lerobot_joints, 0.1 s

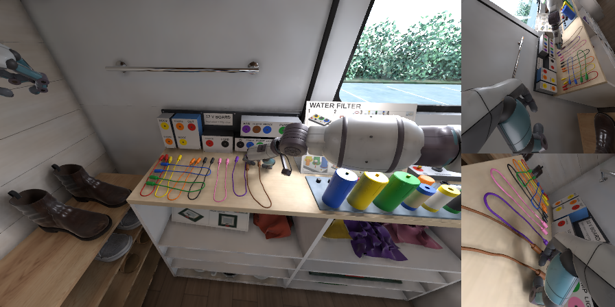R joints 130 50 -107 110 59 -38 0, 805 -130 4, 44 -19 -88, 39 92 0, 14, tips 24 34 133, 26 82 135, 9 54 93. L joints 163 84 -99 99 106 -71 -53, 694 554 346, 44 25 -86, -51 86 -1, 16, tips 24 -33 133, 26 -84 135, 9 -54 93. Torso joints 289. Base. Head 0 35. Camera 262 0 455, 81 0 -58, 0 -100 0
{"right_j1.pos": 130.2, "right_j2.pos": 49.8, "right_j3.pos": -106.6, "right_j4.pos": 109.6, "right_j5.pos": 59.0, "right_j6.pos": -37.8, "right_j7.pos": 0.3, "right_grip.pos": 11, "right_thumb_x.pos": 24.0, "right_thumb_y.pos": 34.0, "right_thumb_z.pos": 133.1, "right_index_x.pos": 25.8, "right_index_y.pos": 82.1, "right_index_z.pos": 135.2, "right_middle_x.pos": 8.7, "right_middle_y.pos": 53.9, "right_middle_z.pos": 93.1, "left_j1.pos": 163.2, "left_j2.pos": 84.0, "left_j3.pos": -99.4, "left_j4.pos": 98.7, "left_j5.pos": 105.8, "left_j6.pos": -70.7, "left_j7.pos": -52.8, "left_grip.pos": 13, "left_thumb_x.pos": 24.1, "left_thumb_y.pos": -32.6, "left_thumb_z.pos": 133.5, "left_index_x.pos": 25.7, "left_index_y.pos": -83.7, "left_index_z.pos": 135.1, "left_middle_x.pos": 8.6, "left_middle_y.pos": -54.2, "left_middle_z.pos": 92.5, "t1.pos": 289.4, "forward.pos": 0.0, "left.pos": 0.0, "turn_left.pos": 0.0, "pan.pos": -0.1, "tilt.pos": 35.5}

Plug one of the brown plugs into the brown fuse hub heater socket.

{"right_j1.pos": 131.6, "right_j2.pos": 49.1, "right_j3.pos": -108.1, "right_j4.pos": 105.6, "right_j5.pos": 74.4, "right_j6.pos": -35.3, "right_j7.pos": -11.9, "right_grip.pos": 12, "right_thumb_x.pos": 24.1, "right_thumb_y.pos": 33.9, "right_thumb_z.pos": 133.1, "right_index_x.pos": 25.1, "right_index_y.pos": 82.2, "right_index_z.pos": 135.2, "right_middle_x.pos": 8.6, "right_middle_y.pos": 53.9, "right_middle_z.pos": 93.4, "left_j1.pos": 163.1, "left_j2.pos": 83.9, "left_j3.pos": -99.4, "left_j4.pos": 98.6, "left_j5.pos": 105.8, "left_j6.pos": -70.6, "left_j7.pos": -52.8, "left_grip.pos": 13, "left_thumb_x.pos": 24.3, "left_thumb_y.pos": -32.9, "left_thumb_z.pos": 133.3, "left_index_x.pos": 25.9, "left_index_y.pos": -83.3, "left_index_z.pos": 135.4, "left_middle_x.pos": 8.6, "left_middle_y.pos": -54.5, "left_middle_z.pos": 91.8, "t1.pos": 289.2, "forward.pos": 0.0, "left.pos": 0.0, "turn_left.pos": 0.0, "pan.pos": -0.1, "tilt.pos": 35.5}
